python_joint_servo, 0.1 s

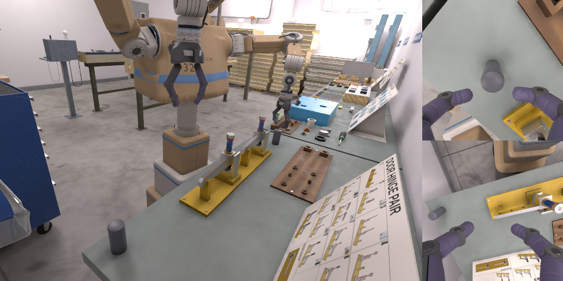R joints 142 36 -124 111 -75 37 74, 357 -291 1147, 0 0 -100, 12 99 0, 50, tips 0 -33 146, 0 33 147. L joints 105 53 -124 118 -66 -3 -57, 322 347 922, 0 -1 -100, 87 -48 0, 47, tips 0 32 130, 0 -32 131. Torso joints 563. Base. Camera 829 -672 1311, -63 65 -42, 69 72 8
right.servo_j([2.479, 0.621, -2.169, 1.930, -1.316, 0.647, 1.291])
right.gripper.move(0.050)
right.move_thumb(0.000, -0.033, 0.146)
right.move_index(0.000, 0.033, 0.147)
left.servo_j([1.836, 0.924, -2.168, 2.063, -1.147, -0.045, -0.993])
left.gripper.move(0.047)
left.move_thumb(0.000, 0.032, 0.130)
left.move_index(0.000, -0.032, 0.131)
torso.move(0.563)
base.move(0.000, 0.000, 0.000)

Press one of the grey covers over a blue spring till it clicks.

right.move_thumb(0.000, -0.034, 0.146)
left.servo_j([1.788, 0.903, -2.175, 2.033, -1.121, -0.074, -0.994])
